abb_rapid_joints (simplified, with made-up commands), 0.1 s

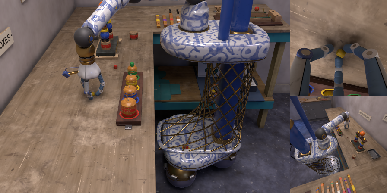R joints -27 76 44 49 133 -68 -22, 519 429 855, 0 0 -100, -12 -99 0, 25, tips 0 -21 147, 18 10 147, -18 10 147. Torso joints 591. Base. Camera 252 1452 1517, 4 -83 -55, -100 -3 -2
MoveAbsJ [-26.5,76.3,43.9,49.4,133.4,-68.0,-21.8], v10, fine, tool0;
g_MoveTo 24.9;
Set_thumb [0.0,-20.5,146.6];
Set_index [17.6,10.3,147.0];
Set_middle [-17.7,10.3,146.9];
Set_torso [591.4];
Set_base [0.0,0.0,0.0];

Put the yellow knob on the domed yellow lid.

MoveAbsJ [-26.6,76.5,43.9,49.3,133.4,-67.9,-21.8], v10, fine, tool0;
g_MoveTo 14.4;
Set_thumb [0.0,-14.8,146.4];
Set_index [12.0,7.2,145.0];
Set_middle [-12.2,6.8,145.0];
